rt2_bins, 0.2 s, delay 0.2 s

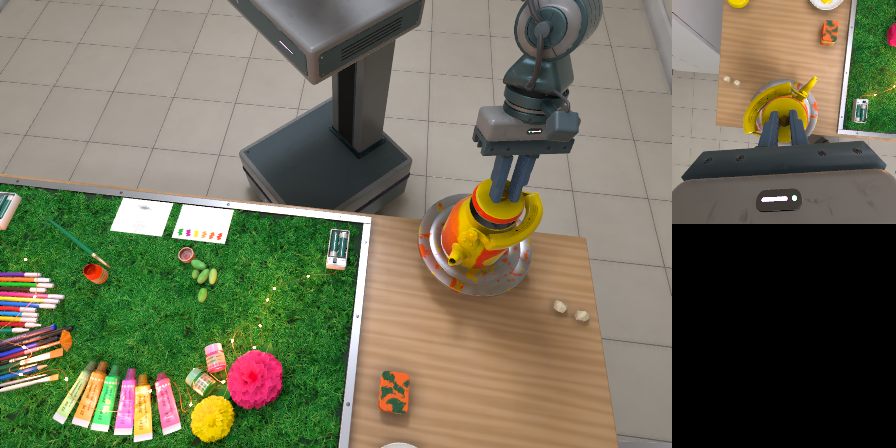R 140 649 218, 24 32 -92, 82 -58 1, 15. Camera 509 744 720, -27 -36 -89, -79 61 -1

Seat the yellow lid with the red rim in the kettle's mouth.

0 128 128 124 128 128 128 255
